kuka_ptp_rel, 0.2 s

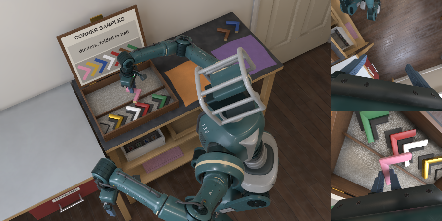R joints 84 42 -71 87 85 -104 49, 517 -237 85, 0 1 -100, 10 99 1, 17. L joints -11 129 30 89 129 -103 18, 386 388 306, 0 0 -100, 0 100 0, 110. Torso joints 263. Base. Camera 39 806 1521, 17 -54 -83, -98 -19 -8

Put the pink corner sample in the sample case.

R: PTP_REL {A1 2.01, A2 -8.48, A3 -2.31, A4 -8.55, A5 -0.86, A6 1.30, A7 0.44}
R: GRIP(8.8)
L: PTP_REL {A1 0.00, A2 0.08, A3 0.04, A4 -0.12, A5 0.06, A6 -0.09, A7 -0.03}
